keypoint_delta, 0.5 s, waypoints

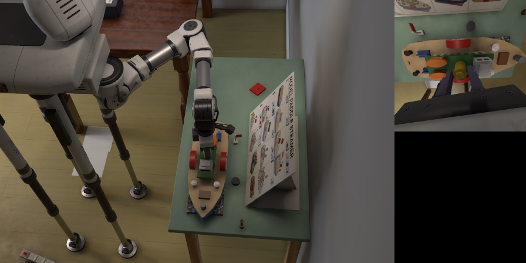R -61 1377 908, 0 100 0, 7 0 -100, 35. Base. Camera 1528, -6 81 58, 100 7 0

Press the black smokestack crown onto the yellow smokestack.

R578490487473498506474498490 B500500500
